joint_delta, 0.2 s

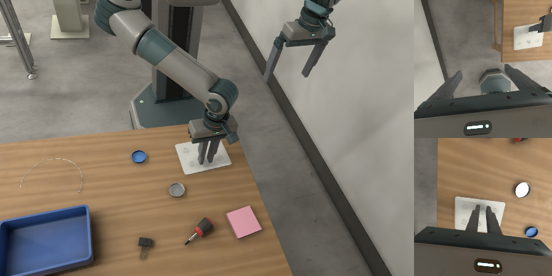R joints 91 19 -108 63 -82 74 -136, 760 -154 32, 3 -2 -100, -1 -100 2, 19. L joints 101 26 -89 88 -80 97 -118, 651 119 240, 0 0 -100, 0 -100 0, 128. Torso joints 661. Camera 1209 -418 773, -55 31 -78, 32 94 14

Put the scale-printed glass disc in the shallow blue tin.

R547588465664416468599498 L500500500500500500500500
